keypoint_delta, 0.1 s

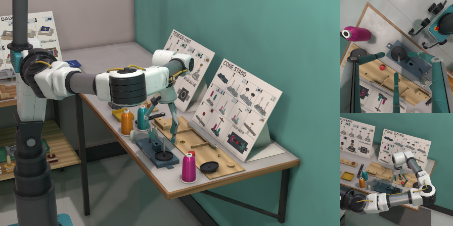R -15 927 1834, 2 100 0, -53 1 84, 79, tips 0 -45 199, 40 23 199, -40 23 199. Base. Camera 1037, 0 41 91, 100 0 0

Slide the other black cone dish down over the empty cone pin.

R537495484517492489513504496t500500500i500500500m500500500 B500500500
